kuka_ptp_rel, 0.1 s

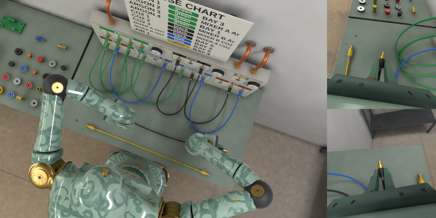R joints 126 52 -137 131 -153 119 -63, 403 -375 906, 12 -63 -77, -98 -19 0, 15. L joints 118 17 -123 121 -132 121 -43, 399 196 906, 11 63 -77, 98 -18 -1, 15. Torso joints 266. Base. Camera 314 -122 2072, 15 5 -99, 35 -94 0

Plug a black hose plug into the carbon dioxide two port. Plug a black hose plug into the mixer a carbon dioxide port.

R: PTP_REL {A1 2.95, A2 0.45, A3 0.40, A4 1.50, A5 0.72, A6 -0.69, A7 -3.85}
R: GRIP(0.0)
L: PTP_REL {A1 2.67, A2 0.18, A3 0.50, A4 1.20, A5 0.39, A6 -0.70, A7 -3.05}
L: GRIP(0.0)
